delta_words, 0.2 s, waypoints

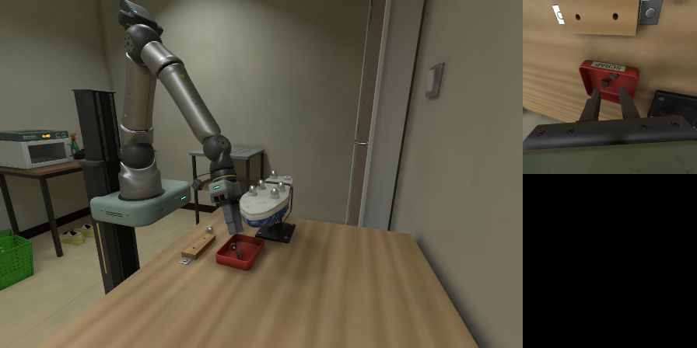R -63 287 550, 26 86 -43, 29 36 89, 30. Base. Camera 348, 0 25 97, 100 -1 0

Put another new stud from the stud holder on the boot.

R left 11 up 6 away 12 tipaway 6 cw 3 tipleft 3 B500500500
